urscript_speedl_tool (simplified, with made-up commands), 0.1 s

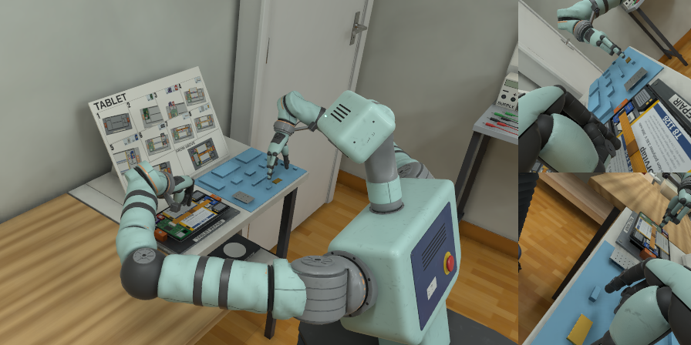R 132 783 1319, 14 98 -11, -63 0 -78, 52, tips 13 -5 104, 13 83 105, 5 37 62. L -111 765 1090, 17 95 28, -48 32 -82, 0, tips 18 -37 67, 15 -39 104, 5 -37 62. Base. Camera 814, 5 52 86, 100 -10 0

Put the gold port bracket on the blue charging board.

right: speedl(in_tool([0.000, 0.000, 0.000, 0.00, 0.00, 0.00]), a=5)
right: rq_move(144)
right: set_thumb([-0.001, 0.022, -0.002])
right: set_index([0.000, -0.052, -0.003])
right: set_middle([0.000, 0.000, 0.000])
left: speedl(in_tool([0.000, 0.000, 0.000, 0.00, 0.00, 0.00]), a=5)
left: rq_move(255)
left: set_thumb([0.000, 0.000, 0.000])
left: set_index([0.000, 0.000, 0.000])
left: set_middle([0.000, 0.000, 0.000])
set_base([0.000, 0.000, 0.00])
